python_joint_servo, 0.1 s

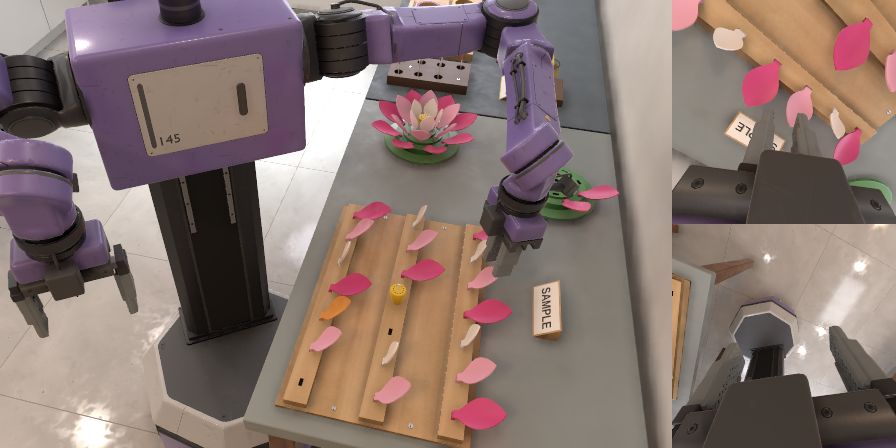R joints 152 47 40 119 -28 -91 76, 421 -212 234, 0 0 -100, 0 -100 0, 94. L joints 109 83 68 113 -54 -103 -35, 436 380 114, 0 -6 -100, -99 10 0, 23. Torso joints 701. Base. Camera 956 -93 840, -66 25 -70, 35 94 1
right.servo_j([2.653, 0.826, 0.701, 2.076, -0.495, -1.588, 1.335])
right.gripper.move(0.094)
left.servo_j([1.910, 1.453, 1.192, 1.975, -0.935, -1.801, -0.603])
left.gripper.move(0.023)
torso.move(0.701)
base.move(0.000, 0.000, 0.000)

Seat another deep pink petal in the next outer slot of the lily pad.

right.servo_j([2.656, 0.826, 0.702, 2.074, -0.489, -1.593, 1.335])
left.servo_j([1.851, 1.350, 1.228, 1.990, -0.925, -1.777, -0.906])
torso.move(0.699)
